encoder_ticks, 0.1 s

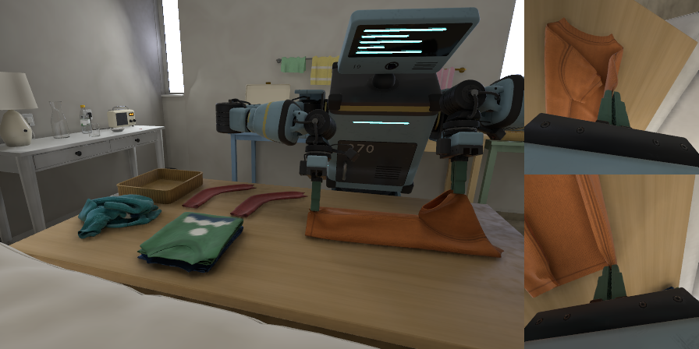R joints 125 44 -92 119 70 -83 -15, 527 -174 73, 36 1 -93, 93 2 36, 3. L joints 128 39 -83 119 80 -95 -9, 498 145 138, 31 1 -95, 95 3 31, 3. Torso joints 296. Base. Camera 1237 -122 354, -93 -25 -27, -26 97 0
3469,2553,1006,3401,2842,1105,1872,3,3508,2491,1106,3407,2957,970,1947,3,296,0,0,2048

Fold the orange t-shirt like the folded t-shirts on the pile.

3462,2564,1000,3436,2806,1108,1899,6,3496,2505,1101,3473,2930,970,1998,4,296,0,0,2048
